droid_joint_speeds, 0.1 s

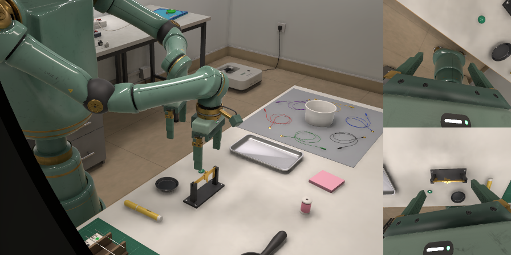R joints 48 -19 -3 60 120 132 153, 547 -70 130, 0 0 -100, -16 -99 0, 110. L joints 57 30 -77 105 94 -111 107, 396 110 102, 0 0 -100, 0 -100 0, 110. Torso joints 406. Camera 800 -1061 756, -26 85 -47, 96 30 1

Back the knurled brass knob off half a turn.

[-0.04, -0.05, 0.15, -0.18, 0.11, -0.39, 0.19, 0.33, 0.00, 0.00, 0.00, 0.00, 0.00, 0.00, 0.00, 0.00, 0.000]
